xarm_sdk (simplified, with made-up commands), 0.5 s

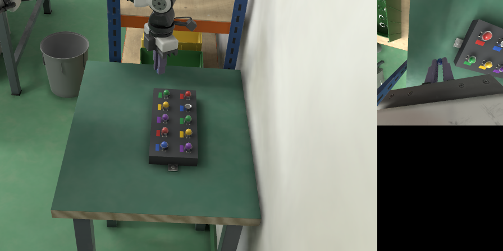R 803 158 865, 0 0 -100, 31 -95 0, 13. Camera 577 -927 1701, 21 69 -69, 97 -22 8
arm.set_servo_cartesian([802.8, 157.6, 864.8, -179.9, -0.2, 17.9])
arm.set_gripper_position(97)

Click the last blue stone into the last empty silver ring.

arm.set_servo_cartesian([846.9, 39.2, 869.3, -179.8, -0.1, 17.8])
arm.set_gripper_position(0)
